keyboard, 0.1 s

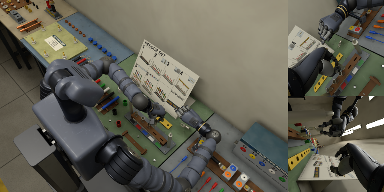R 192 1076 707, -31 43 85, -74 -67 7, 21, tips 15 22 124, 15 72 126, 6 44 74, -10 40 66, -21 39 60. L 64 1082 648, -11 99 -3, -91 -11 -39, 3, tips 15 -34 124, 16 -61 125, 7 -45 63, -10 -42 56, -22 -42 51. Base. Camera 2027, 0 80 60, 100 0 0

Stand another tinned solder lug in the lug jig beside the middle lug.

R> x1 L> d1 f10 s2 i1 q3 l2 x3
